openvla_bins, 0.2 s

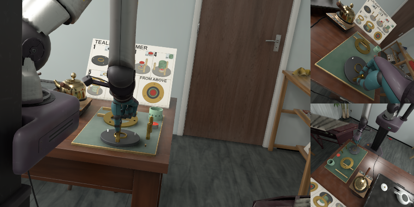R -119 75 1155, -10 94 33, 8 -32 94, 3, tips 16 34 125, 16 60 126, 6 45 63, -10 43 56, -22 42 51. Camera 1271, 11 -95 -28

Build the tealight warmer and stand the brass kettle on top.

128 128 128 128 128 128 21 128 125 128 127 131 128 128 128 128 128 128 128 128 128 128
